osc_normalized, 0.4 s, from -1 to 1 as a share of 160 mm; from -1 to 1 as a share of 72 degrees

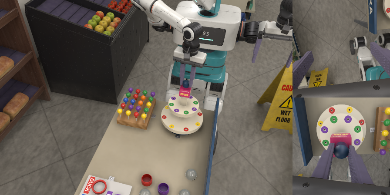R 436 -37 242, 0 0 -100, -20 -98 0, 31. L 340 299 353, 0 0 -100, 0 -100 0, 128. Base. Camera 1386 25 1027, -71 -19 -68, -25 97 0

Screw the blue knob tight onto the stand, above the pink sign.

[0.000, 0.000, 0.000, 0.003, -0.001, -0.666, 0.64, 0.000, 0.000, 0.000, 0.000, 0.000, 0.000, -1.00, 0.000, 0.000, 0.000]
